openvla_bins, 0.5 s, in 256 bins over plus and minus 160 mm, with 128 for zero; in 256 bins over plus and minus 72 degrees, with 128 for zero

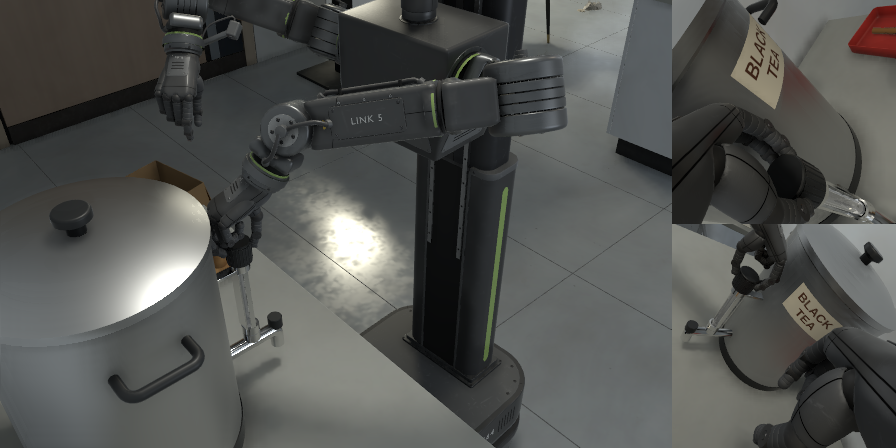R -233 -158 1135, 4 81 59, -12 59 -80, 21, tips 13 16 105, 13 63 105, 6 36 62, -8 34 56, -18 32 50. L -141 29 996, 7 81 59, 96 -21 17, 31, tips 13 -17 104, 20 -61 105, 5 -62 105, -8 -34 53, -18 -33 48. Base. Camera 875, -4 -81 -59

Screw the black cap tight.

128 128 128 128 128 128 68 128 128 128 128 128 128 128 128 128 128 128 128 128 128 128 128 128 128 132 208 187 52 128 128 128 128 129 128 128 128 128 128 128 126 128 128 125 128 128 128
